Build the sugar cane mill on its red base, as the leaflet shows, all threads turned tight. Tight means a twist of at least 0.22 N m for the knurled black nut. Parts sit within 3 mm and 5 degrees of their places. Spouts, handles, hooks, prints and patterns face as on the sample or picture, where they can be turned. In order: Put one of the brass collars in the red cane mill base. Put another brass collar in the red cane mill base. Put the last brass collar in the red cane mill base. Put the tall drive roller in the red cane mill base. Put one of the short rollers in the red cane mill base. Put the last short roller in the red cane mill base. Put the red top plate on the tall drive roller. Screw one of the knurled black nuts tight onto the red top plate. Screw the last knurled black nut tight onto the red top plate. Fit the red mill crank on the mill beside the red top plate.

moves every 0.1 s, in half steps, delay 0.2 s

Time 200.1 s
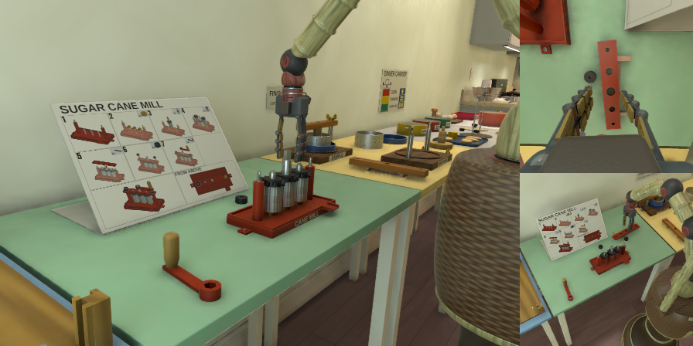C514 R526569570501600499418501557059e583430514

R502508501502498501500
hold
R501500498
hold
hold
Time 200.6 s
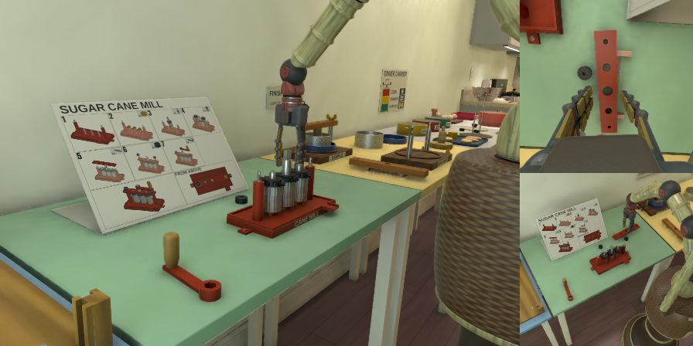C514 R526572572501600500417501555059e582433516

hold
hold
hold
R503496499
hold
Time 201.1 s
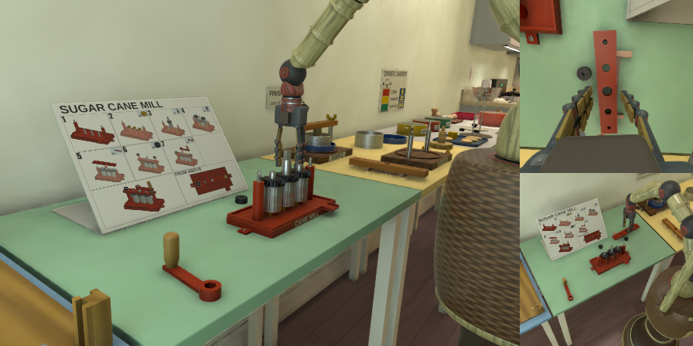C514 R526573572501600500417501555059e582433516

R503496499
hold
hold
hold
hold
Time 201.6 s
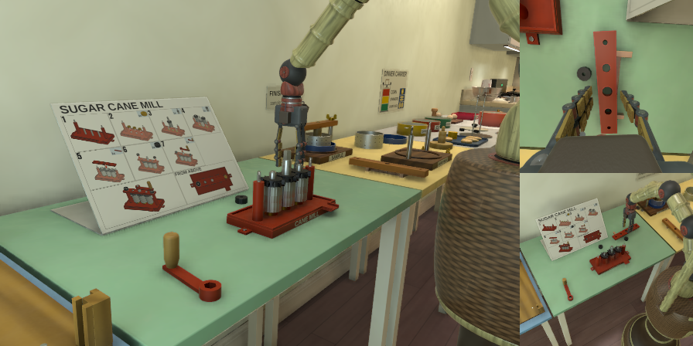C514 R526573571501600500417501555059e582433516

hold
R503502499
R502508501
R502518501
R501526503
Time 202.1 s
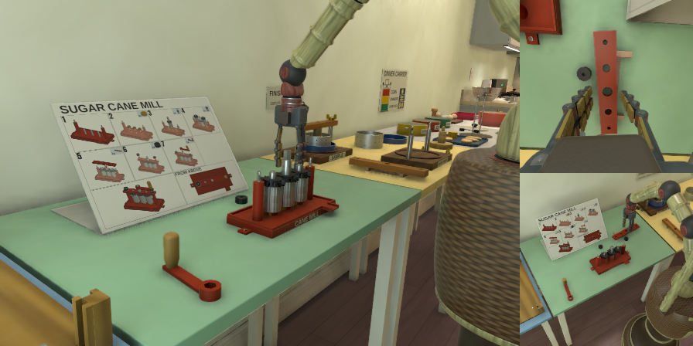C514 R526574571501600500417501555059e582434516

R502528501
R502522501
R502512501
R502504501
hold
